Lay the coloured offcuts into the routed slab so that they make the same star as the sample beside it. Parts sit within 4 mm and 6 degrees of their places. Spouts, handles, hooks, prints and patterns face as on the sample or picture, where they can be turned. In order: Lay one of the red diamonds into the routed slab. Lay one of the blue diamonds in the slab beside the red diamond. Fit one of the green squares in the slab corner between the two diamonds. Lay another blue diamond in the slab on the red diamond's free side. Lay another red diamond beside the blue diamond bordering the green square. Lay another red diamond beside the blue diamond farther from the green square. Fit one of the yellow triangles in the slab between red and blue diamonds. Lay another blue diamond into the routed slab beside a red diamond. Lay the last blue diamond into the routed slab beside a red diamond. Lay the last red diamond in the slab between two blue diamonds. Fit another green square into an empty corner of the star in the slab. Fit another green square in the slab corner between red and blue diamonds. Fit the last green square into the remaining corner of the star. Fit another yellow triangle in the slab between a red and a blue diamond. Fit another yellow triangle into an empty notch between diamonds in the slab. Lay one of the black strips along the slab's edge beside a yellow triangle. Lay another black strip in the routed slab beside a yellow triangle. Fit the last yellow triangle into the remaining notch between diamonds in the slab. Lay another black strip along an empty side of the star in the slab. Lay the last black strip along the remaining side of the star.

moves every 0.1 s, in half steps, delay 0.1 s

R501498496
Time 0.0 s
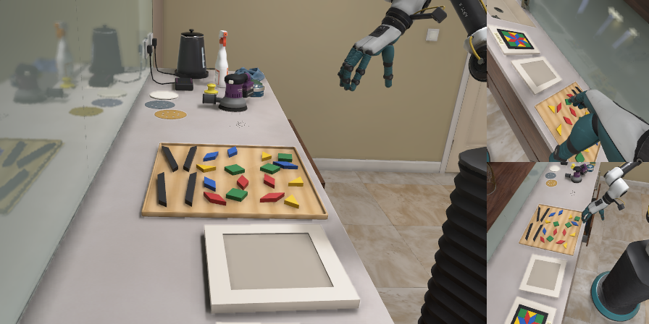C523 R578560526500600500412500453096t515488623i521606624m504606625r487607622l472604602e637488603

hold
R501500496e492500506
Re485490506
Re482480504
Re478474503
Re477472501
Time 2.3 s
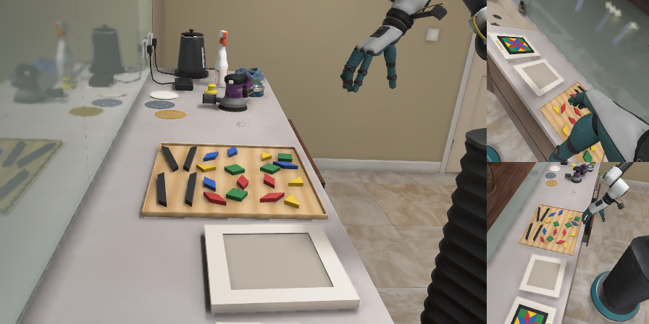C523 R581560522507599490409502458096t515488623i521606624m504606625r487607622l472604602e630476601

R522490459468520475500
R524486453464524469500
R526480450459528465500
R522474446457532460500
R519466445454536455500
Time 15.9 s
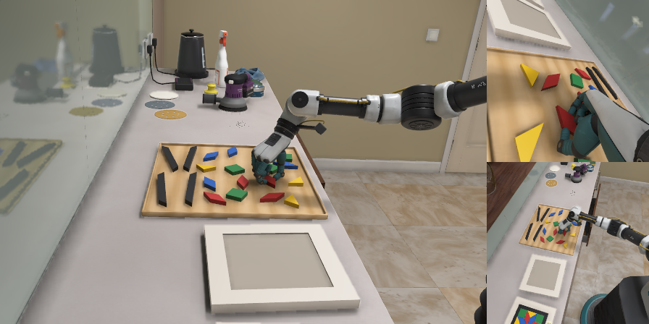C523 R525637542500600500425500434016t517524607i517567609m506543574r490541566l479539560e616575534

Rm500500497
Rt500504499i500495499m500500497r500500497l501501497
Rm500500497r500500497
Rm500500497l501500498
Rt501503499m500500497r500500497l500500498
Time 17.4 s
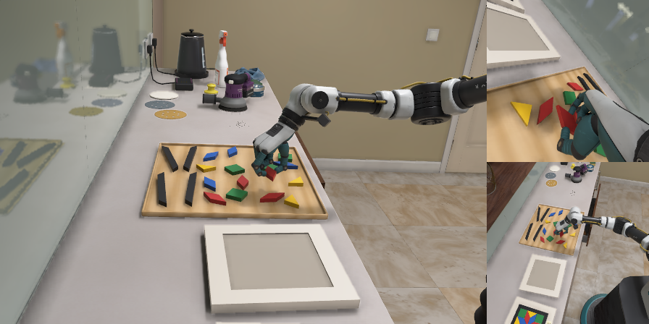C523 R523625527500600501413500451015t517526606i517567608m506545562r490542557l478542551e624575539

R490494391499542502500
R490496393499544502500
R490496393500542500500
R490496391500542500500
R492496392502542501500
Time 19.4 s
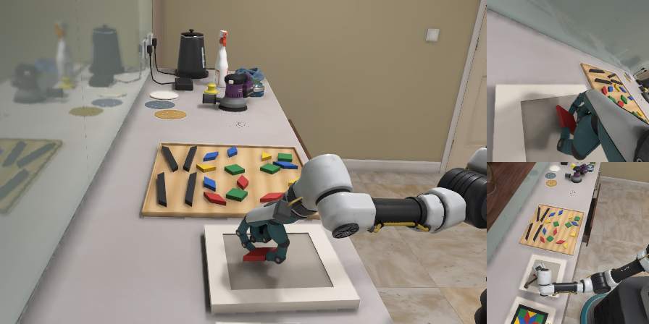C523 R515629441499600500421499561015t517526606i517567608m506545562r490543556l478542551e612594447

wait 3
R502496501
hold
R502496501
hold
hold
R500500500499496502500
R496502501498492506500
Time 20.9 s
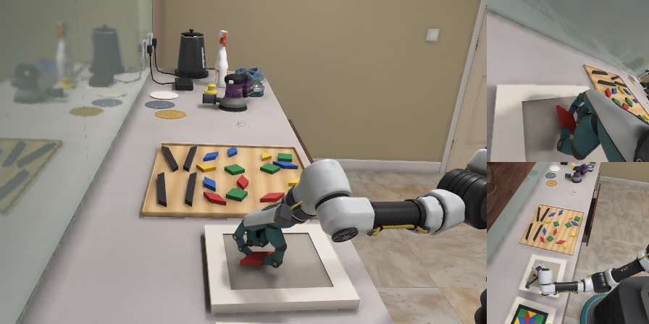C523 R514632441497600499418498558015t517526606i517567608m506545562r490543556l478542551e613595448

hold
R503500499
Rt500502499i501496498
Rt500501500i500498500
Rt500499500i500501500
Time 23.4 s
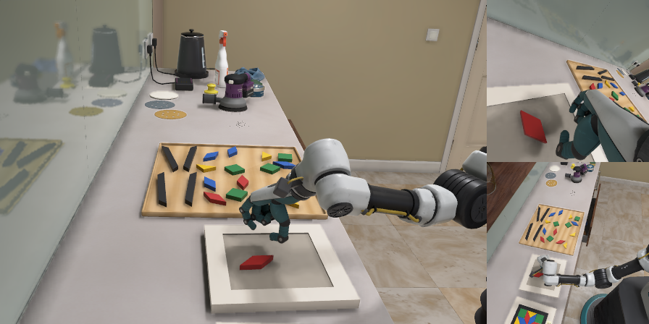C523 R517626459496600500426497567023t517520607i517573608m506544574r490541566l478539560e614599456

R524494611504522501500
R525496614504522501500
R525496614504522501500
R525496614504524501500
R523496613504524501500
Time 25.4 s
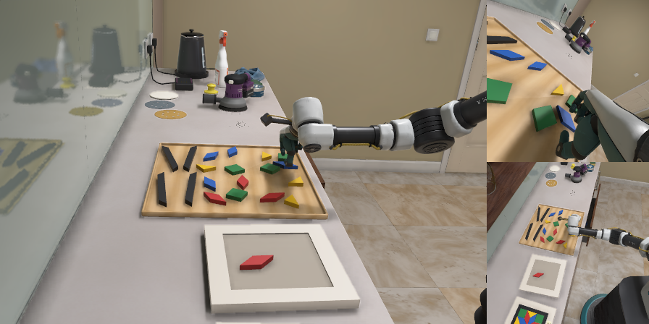C523 R537629567498599512489488599024t517520607i517574608m506544574r490541566l478539560e622588527

R507518528500506500500
R506510515
hold
hold
hold
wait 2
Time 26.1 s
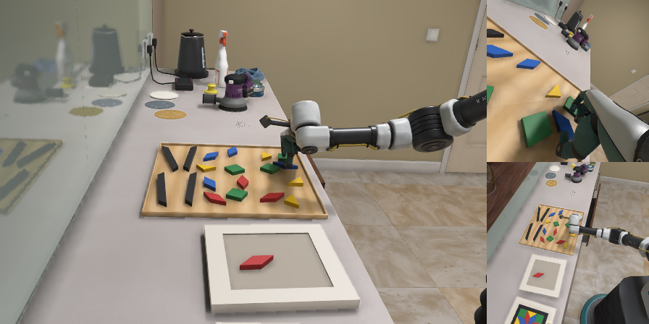C523 R538633572499599512492488599024t517520607i517574608m506544574r490541566l478539560e622587528

R501496496
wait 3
R503504497503502499500
R504512495
R504518493
R503514497
R503508499
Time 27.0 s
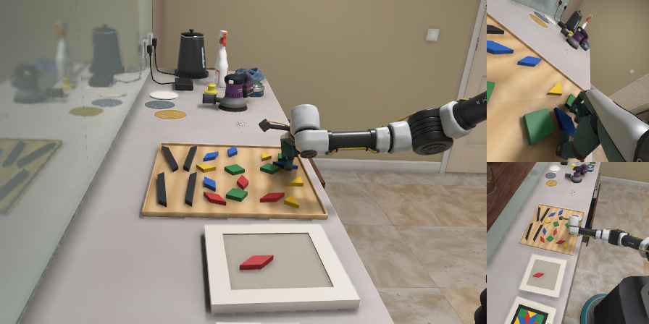C523 R538635572500599513493487599024t517520607i517574608m506544574r490541566l478539560e621588526

R503504499
hold
hold
Rt500505500i500495500
hold
Ri500495500
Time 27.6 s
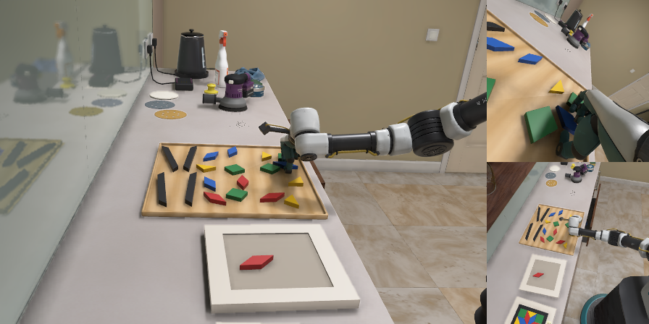C523 R538637572500599513493487599023t517521606i517573608m506544574r490541566l478539560e621589525

Ri501495500
Rt501502500i501495500
Rt500498500i500499500
Rt500500499i500498498m500500499r500500499l501500499
Rt500503499i500496498m500500497r500500497l501500497
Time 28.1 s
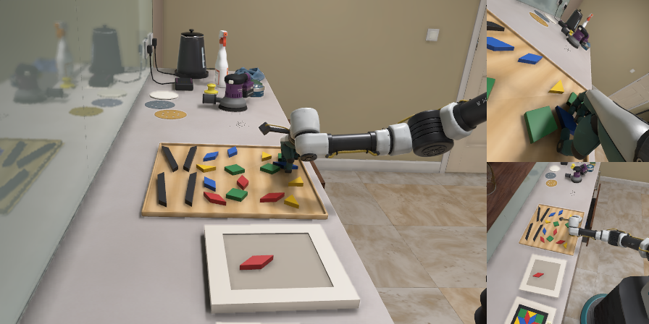C523 R539637572500599513493487599017t517524606i517567608m506544574r490541566l478539560e621589525

hold
Rt501504499i501495499m500500497r500500497
Rm500500497r500500497l501501497
Rt500504499m500500497
Rt500503499m500500497r500500497
R501494498m500500497r500500497l500500498
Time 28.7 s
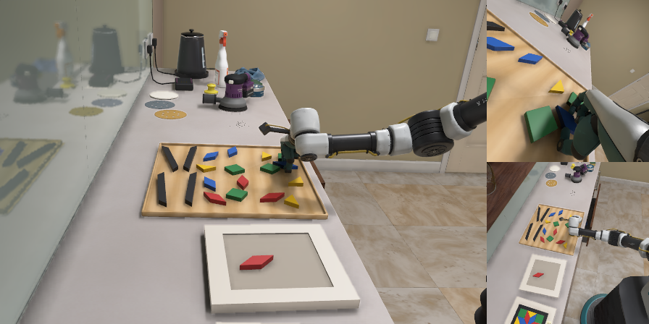C523 R539637572500599513493487599015t517525606i518567608m506544569r490541561l479540555e621589525

R501484498
R501470496m500500497r500501497l500500498
R499454483500494500500
R498448463500488500500
R493448434500478500500t500504498m500501498r500501498l500501499
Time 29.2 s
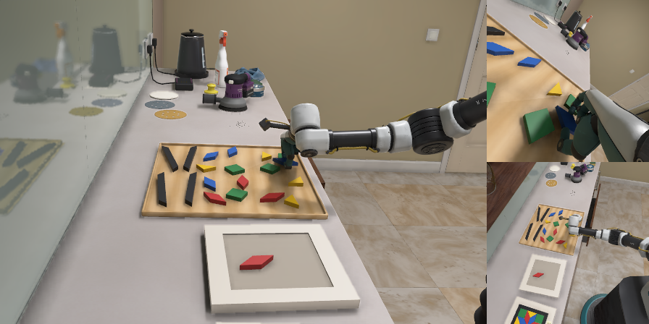C523 R538633571500599513492487599015t517525607i518567608m506544565r490541558l479540552e622588527

R490458410500470500500
R488472392498464499500
R487486384498462499500
R483492380498460499500t500503498r500501500l500501500
R484496379498458499500
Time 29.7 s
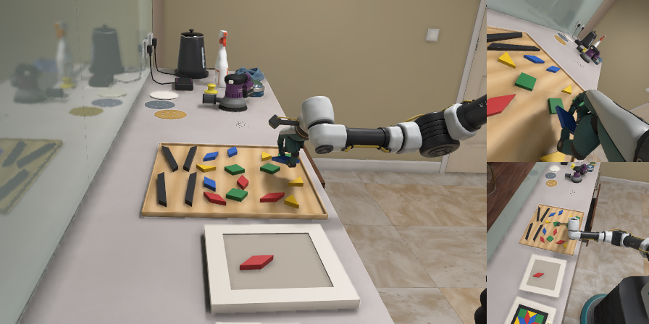C523 R535625547496599512465488593015t517526607i518567608m506545563r490542556l478541551e626593524

R484496379498458499500
R484498379498458499500
R484498379498458499500
R486498379498460499500
R486496379498460499500
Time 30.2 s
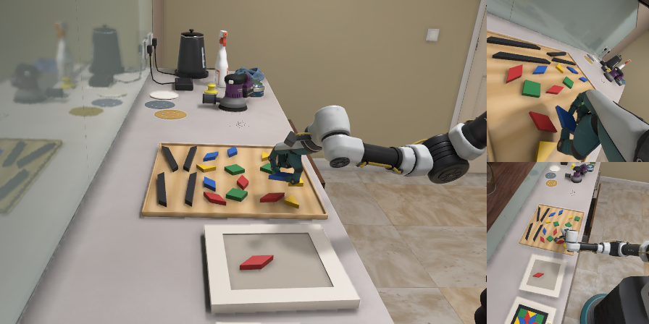C523 R531625518494599509435489575015t517526607i518567608m506545563r490543556l478542551e627603507

R486496379498458499500
R484498379498458499500
R485498381498460499500
R483498380498460499500
R485498381500458500500
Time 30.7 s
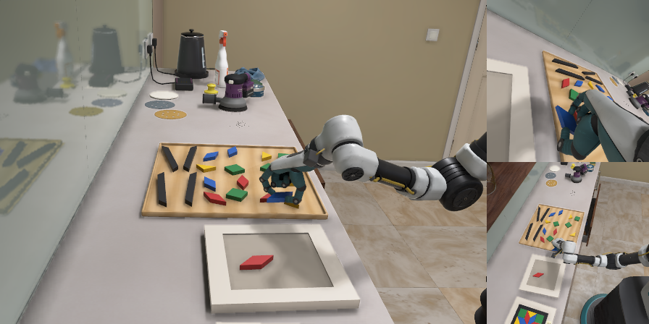C523 R527625491492600506415490551015t517526607i518567608m506545563r490543556l478542551e626608490

R484496379500458500500
R486496379498458499500
R485498381498460499500
R487500384498460499500
R487504390500462500500
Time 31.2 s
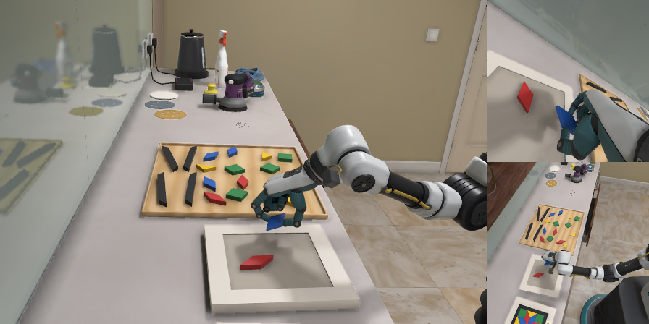C523 R523625462492600502402491519015t517526607i518567608m506545563r490543556l478542551e625608469

R489510401500466500500
R491514419500472500500
R495514435498478499500
R496512456497484501500
R499510472499490502500
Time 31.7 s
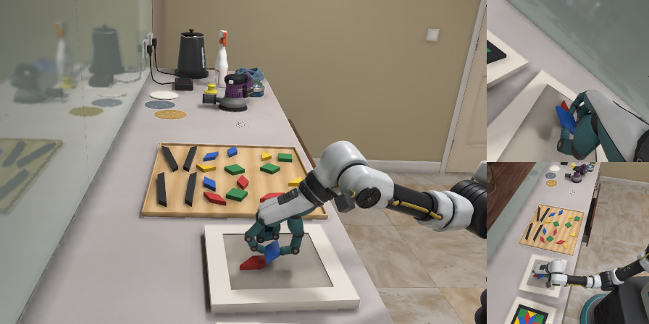C523 R520628440492600500401492493015t517526607i518567608m506545563r490543556l478542551e623604456

R501504485
hold
hold
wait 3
R504496501
hold
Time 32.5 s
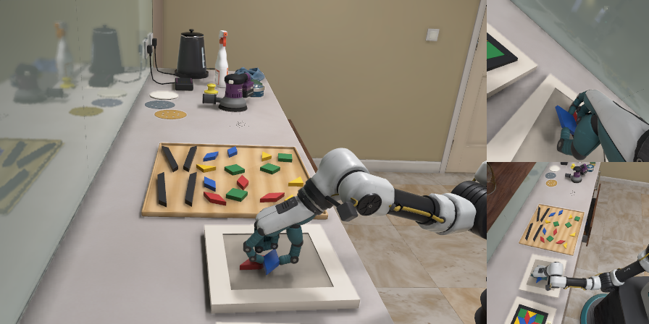C523 R520630436491600500401491488015t517526607i518567608m506545563r490543556l478542551e623604455

hold
R503498499
hold
hold
R503498499500500494500
R501500498499500489500
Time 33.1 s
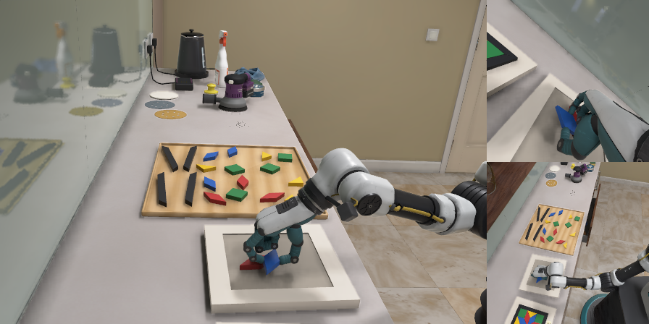C523 R520630436491600500401491488015t517526607i518567608m506545563r490543556l478542551e623604455

R501504498499500491500
R501508498
R503512499499500497500
R503510499
R503506499
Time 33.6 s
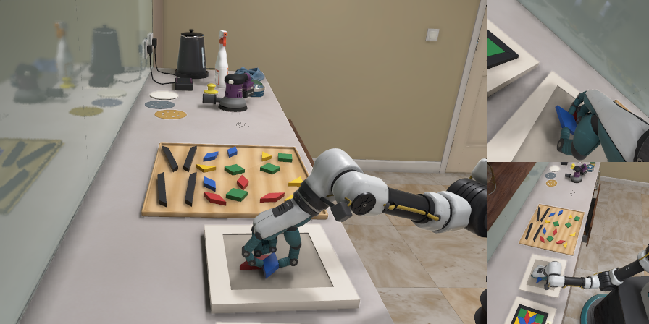C523 R520632436497600499401497488015t517526607i518567608m506545563r490543556l478542551e621603456

R502502501
hold
hold
R502496501
Ri500497499
Rt500501500i500499500
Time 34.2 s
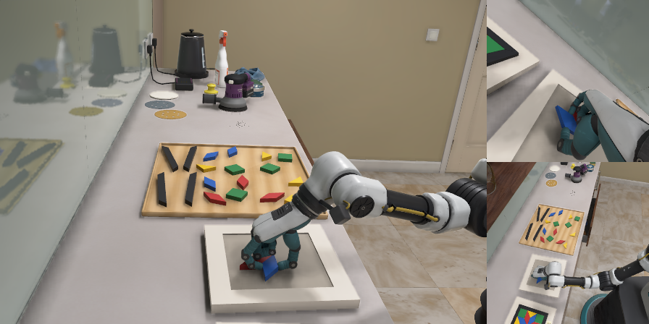C523 R519633436497600499401497488015t517526607i518567608m506545563r490543556l478542551e621603456

Rt500499500i500501500
Rt500496501i500503500
Rt500495500i500504500
hold
Rt500499499m500499505r500498504l500500502
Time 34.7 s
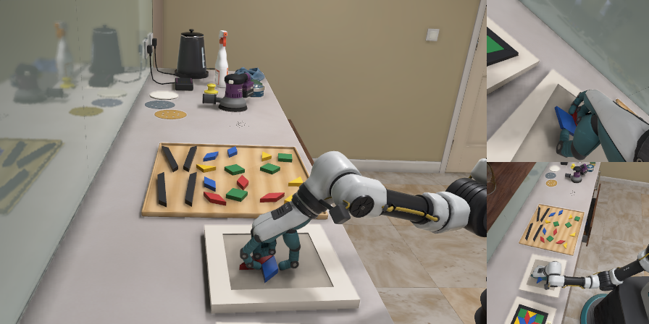C523 R519633436497600499401497488022t517521607i517571608m506545563r490543556l478542551e621603456

Ri499501499m500500506r500499504l500499503
Rm500500506r500497505l501497504
Rt499501500m500500506r500499506l501498505
Rm500499505l500500503
Rm500499504l500500503
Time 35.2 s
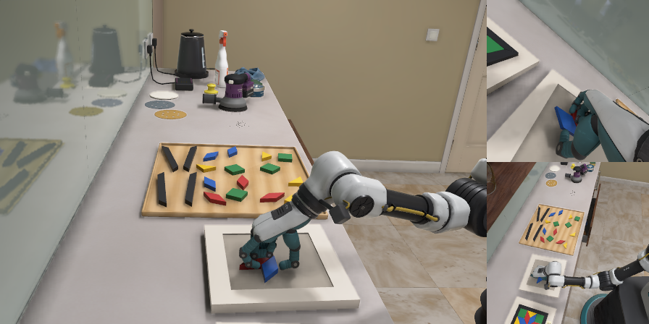C523 R519633436497600499401497488021t517522607i517572607m506544572r490540564l479539557e621603456

Rr500500502
hold
R503490499l501500501
R503478499
R499468508499502502500l500500501
R497466528499506502500
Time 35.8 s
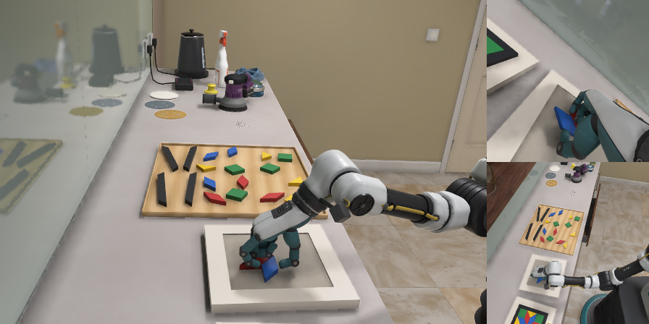C523 R519631436497600499401497488021t516522607i517572607m506543574r490540566l479539559e620603456

R492472554500510500500t499493501i499507501
R487478576501514498500
R484486592501516498500
R480488603501518498500
R481492607501520498500
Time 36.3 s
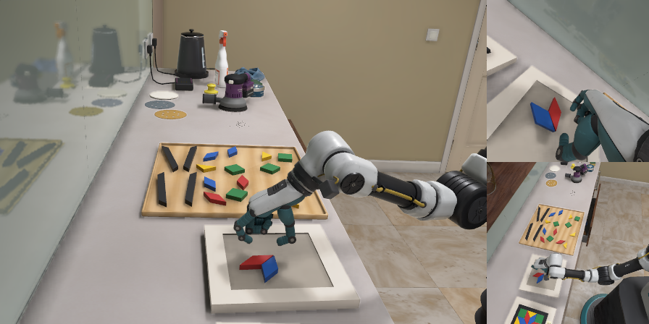C523 R517627450497600499400497497030t516516608i516578608m506543574r490540566l478539559e617603465

R480494609502520501500
R480496609502520501500
R480496609501520498500
R480496609501520498500
R480496609501520498500
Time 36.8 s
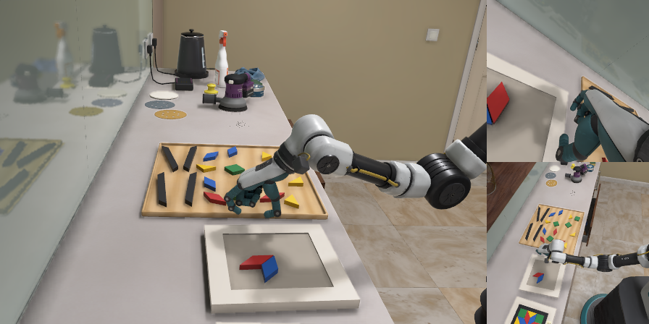C523 R511626480499600499401499515031t515515608i516579608m506543574r490540566l478539559e612600487

R480498609501520498500
R480498609501520498500
R483504602500520500500
R484510590502518501500
R488516574502514501500
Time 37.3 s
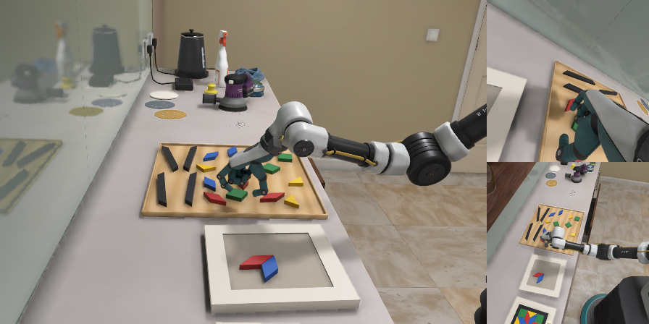C523 R506627504500600499405500530031t515515608i516579608m506543574r490540566l478539559e608594498

R490518560502510501500
R494516542500508500500
R499512529500506500500
R501508515
hold
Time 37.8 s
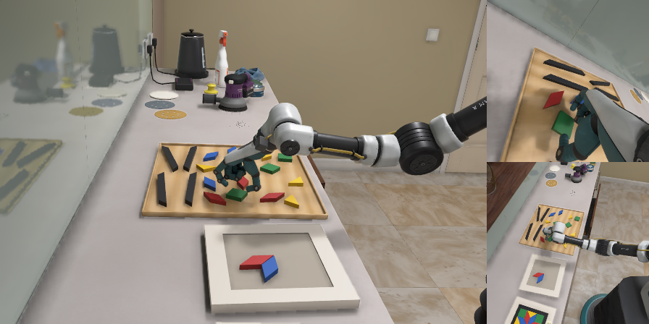C523 R503632518501600500408501538031t515515608i516579608m506543574r490540566l478539559e606591502

hold
hold
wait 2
R503504497
R503512497501502503500
R503516497
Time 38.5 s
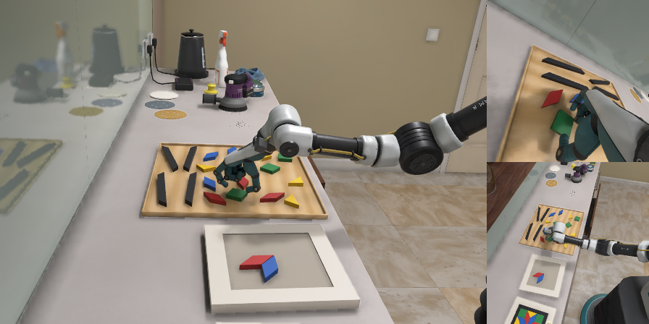C523 R503633518500600500408500539031t515515608i516579608m506543574r490540566l478539559e606591502

R503512499
R503506499500500500500
R503502499
hold
hold
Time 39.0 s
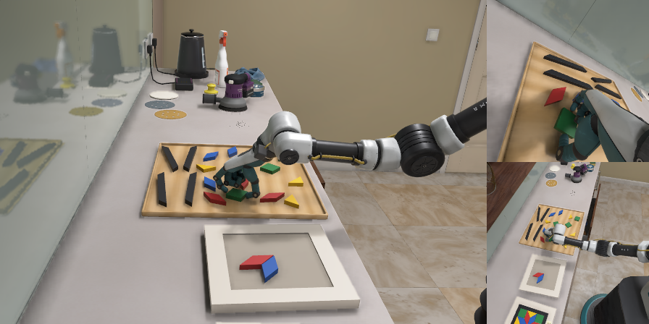C523 R503637518500600500408500539031t515515608i516579608m506543574r490540566l478539559e606592501

hold
Rt501505499i501495499
hold
Rt501504499
Rt501504499i501495500
Rt500501499i500498499
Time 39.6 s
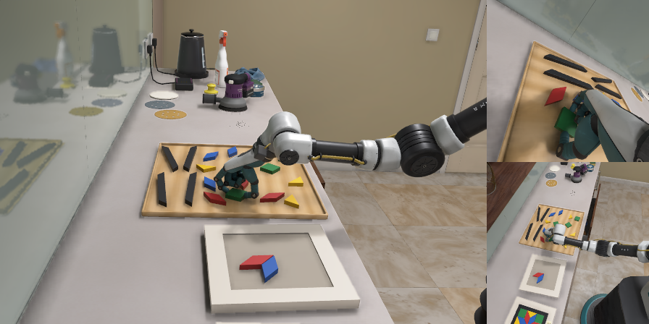C523 R503637518500600500408500539025t517519607i517574608m506543574r490540566l478539559e606592501

Rt500503499i500496499m500500498r500500497l501500498
Rm500500497
Rt500505499i501495499m500500497l501501497
Rm500500497r500500497l501500497
Rm500500497
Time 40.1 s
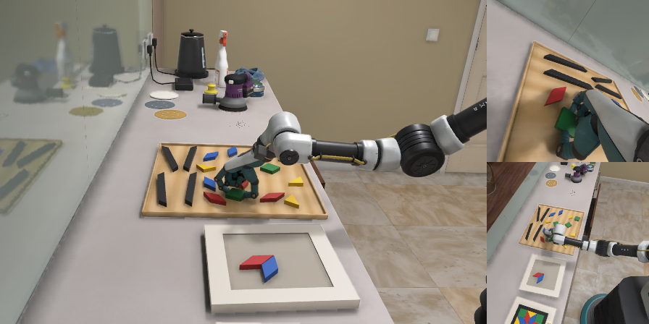C523 R503637518500600500408500539024t516520606i517573607m506543571r491540563l479540556e606592501

Rm500500497r500500497l500500498
R503494499m500500497r500500497l500500498
R503484499
R503470497m500500497r499501497l500501498
R504454482500496500500
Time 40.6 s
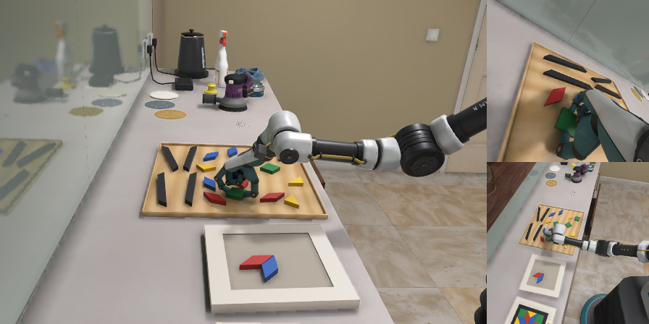C523 R503634518500600500408500540024t516520606i517574607m506543566r491540559l479540553e606591501

R506448464500494500500
R507452437500490500500m500501498r500501498l500501499
R510462415499486497500
R511474394497482495500
R511482386498480493500m500501499r500502499l500501499
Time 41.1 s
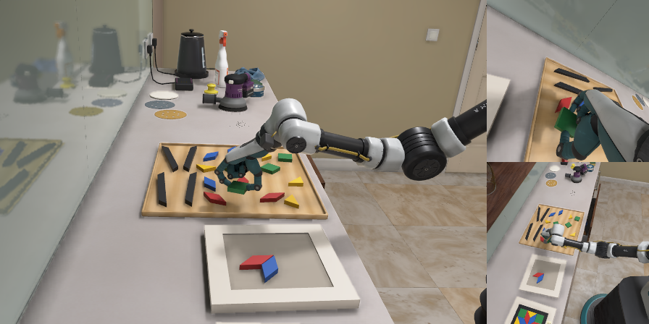C523 R504625503501600500405501531024t516520606i517574607m506544563r490541556l478541552e606593496

R511492379499480491500
R511494379499480491500
R511496379497480491500
R512496382497478491500
R512496382499478491500
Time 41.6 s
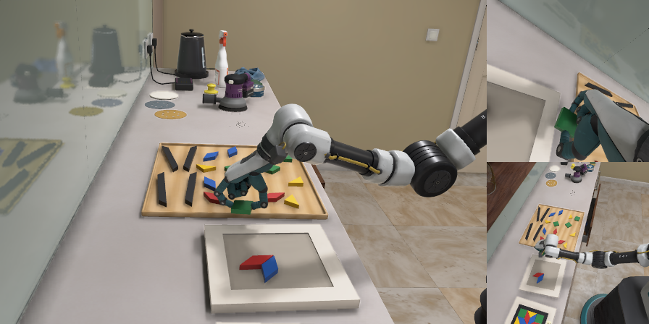C523 R506624476508600499402508516024t516520606i517574607m506545563r490543556l478542551e604594481

R511496381499480491500
R511498379499480491500
R512498382499480491500
R511502392501482492500
R509506404500484494500
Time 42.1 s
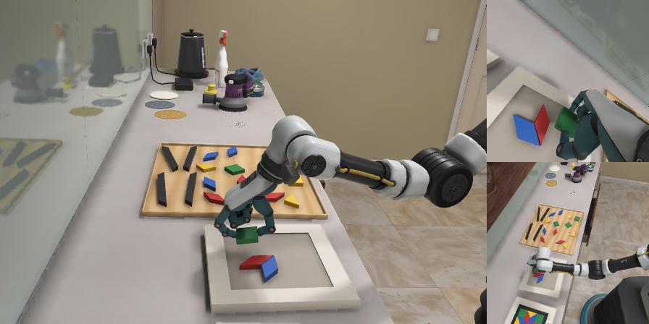C523 R509625445517599501401517497024t516520606i517574607m506545563r490543556l478542551e602590459

R508510420501486498500
R508510437500490500500
R508510456500494500500
R506508470500496500500
hold
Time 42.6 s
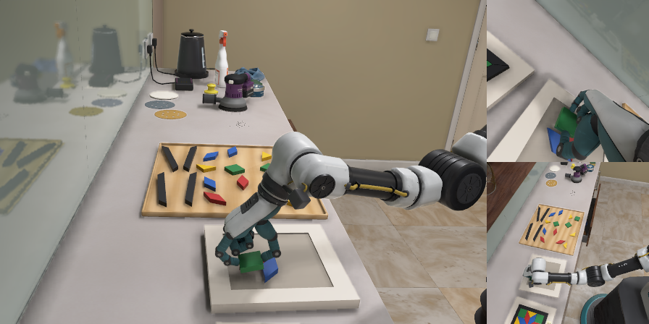C523 R511628432518598502402518490024t516520606i517574607m506545563r490543556l478542551e603587451

R503498492
hold
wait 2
R504504501496500501500
R506512502493500502500
R506518502493500502500
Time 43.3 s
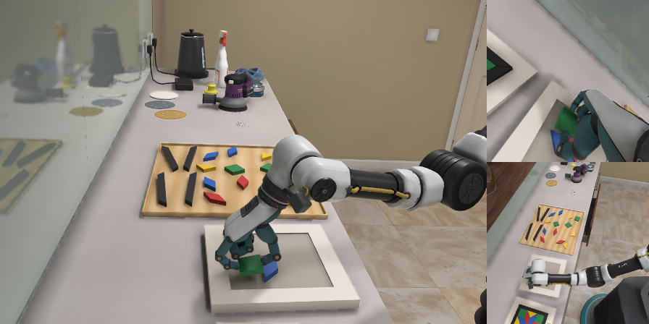C523 R511629431518598502402518489024t516520606i517574607m506545563r490543556l478542551e603587450

R504514499
R502508501
R504502501
R504498501
R504498501
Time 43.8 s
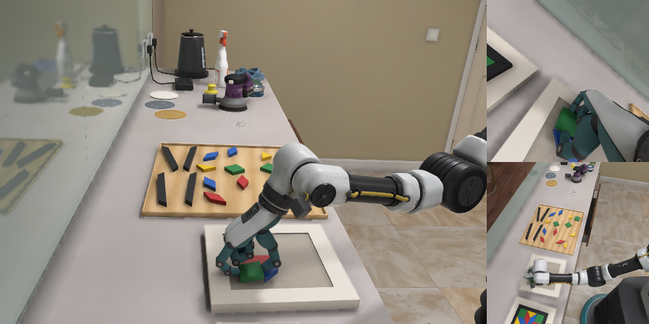C523 R511632431517599499402517488024t516520606i517574607m506545563r490543556l478542551e604589452

hold
Rt501503500i500496499
Rt500501500i500499500
Rt500499500i500501500
Rt499497500i500503500
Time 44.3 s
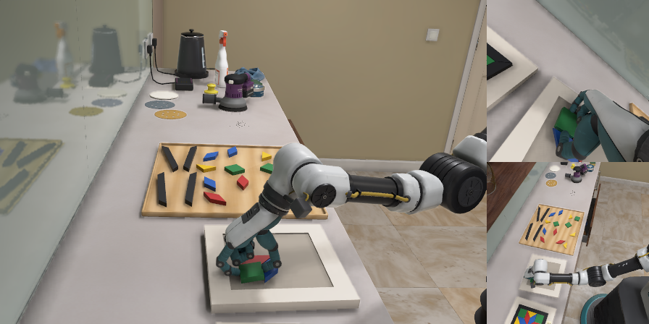C523 R511633431517599499402517488025t517520607i516574608m506545563r490543556l478542551e604589452

Rt499496500i500504500
Rt499497500
Rt500498500m500499505r500499502l500499501
Rm500499506r500498506l501498505
Rm500500506r500498504l500498503
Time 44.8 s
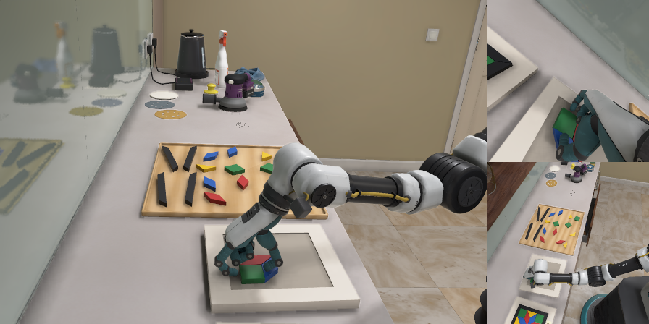C523 R511633431517599499402517488031t516516607i516578608m506544567r490542558l478541552e604589452

R506496500i499500500m500500506r500497504l501498506
R508496501m500499505r500499505
Rm500499504
Rl500500502
Rm500500501r500500502
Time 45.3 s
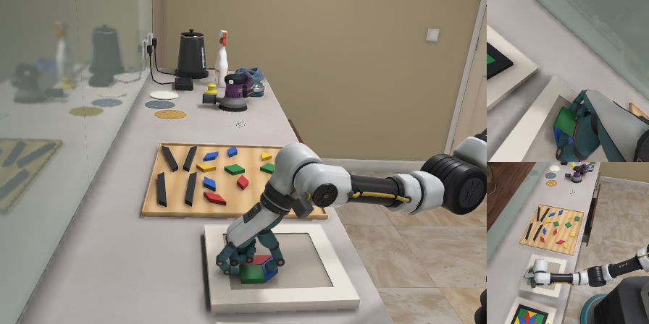C523 R512633432517599499402517488030t516516607i516578608m506543574r490540565l478539559e605590452

Rl500500501
hold
R503490499
R503480499
R503468499t500502500
R503462499t500503499i500497499m500500499r500501499l500500499
R503462499i501496500m500500501r500501500l501500500
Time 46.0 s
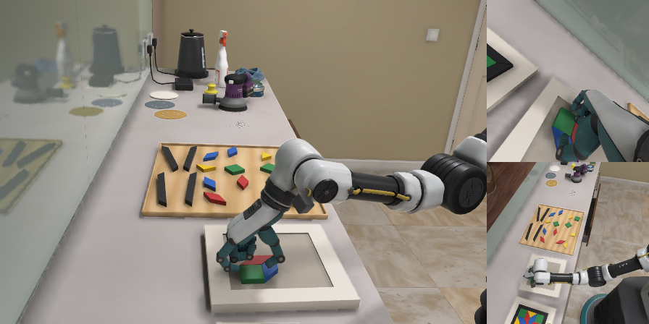C523 R512629432517599499402517488030t516516607i516578608m506543574r490540566l478539559e604589452

R503468499i500498500m499500500
R503478499t501504499i501496499m500500498r500500498l500500499
Rt500501500i500499500m500501500r500499500l500500501
Rt500502500i500497499m500500499r500500499l500500499
Rt500499501i500500501m500500501r500500501l500500501
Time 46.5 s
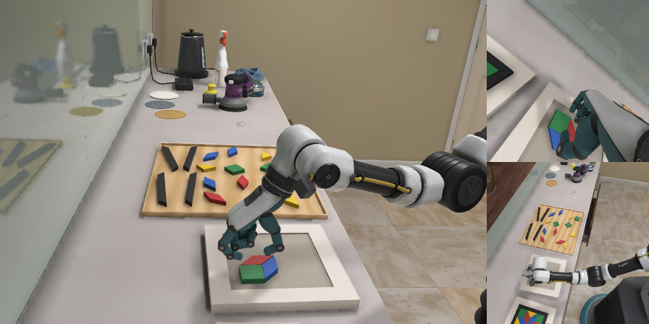C523 R512624432517599499402517488023t516521606i517573607m506544573r490540565l479539559e604588452

Rt500502500i500497500m500500499r500500499l500500499
Rt501500501i500501501m500500501r500500501l500500501
B499497502
Rt500499500 B496491505
B493484509
B491478513
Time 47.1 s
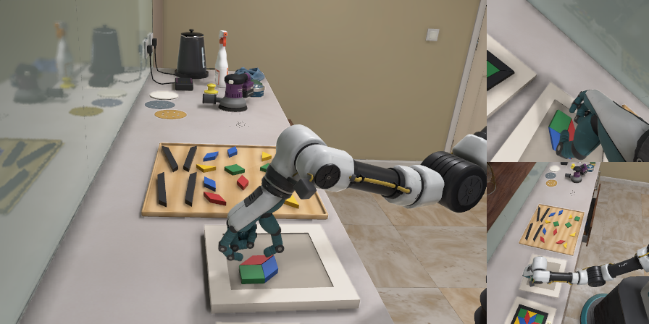C523 R512624432517599499402517487023t517521607i517573608m506544574r490540566l479539560e604588455

B489472516
B487468518
B485463521
B484460523
B483457525
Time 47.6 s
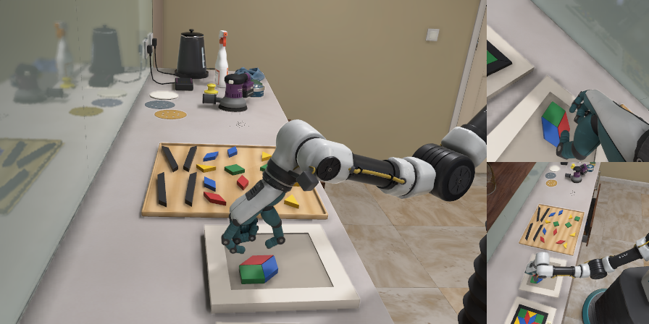C523 R513624439517599500403517481023t516520606i517574608m506544574r490540566l479539560e603588468

B482456526
B482455526
B482456525
B483458525
B484460524
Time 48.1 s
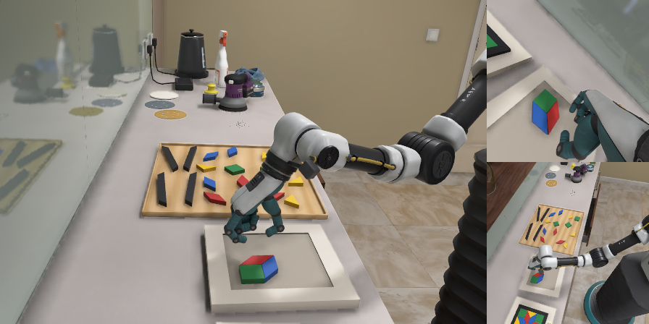C523 R513624449517599501406517472023t516520606i517574608m506544574r490540566l479539560e600588486

B485464521
B487467518
B489473516
B491478513
B493484509
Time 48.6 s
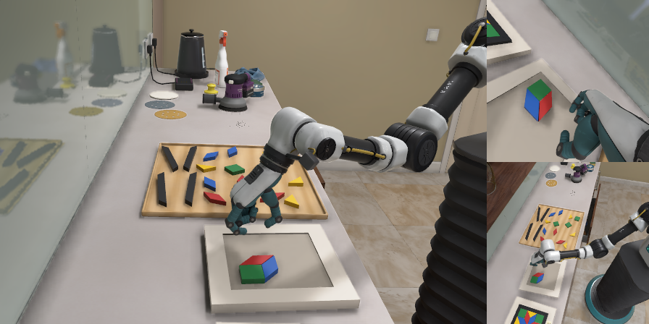C523 R513624456517599503408517465023t516520606i517574608m506544574r490540566l479539560e597588498

B496491505
hold
hold
hold
hold
